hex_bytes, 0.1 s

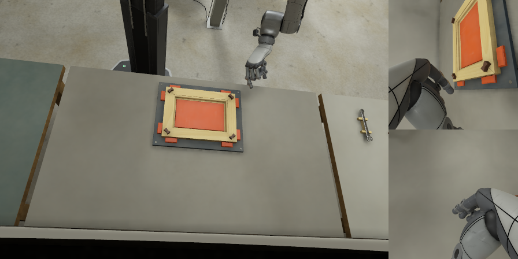R -508 397 482, 54 -17 -82, -84 -2 -55, 104, tips 9 -10 133, 25 112 135, 7 113 135, -11 113 131. L 388 814 597, 40 78 -48, 76 0 65, 44, tips 12 -10 134, 16 -92 136, 7 -47 79, -11 -43 71. Base. Camera 955, 13 91 39, 99 -14 0

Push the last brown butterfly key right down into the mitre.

8008008008008008000008008008008008008008008008008008008007D58317F7800800800917800800800800800800800800800800800800800800800
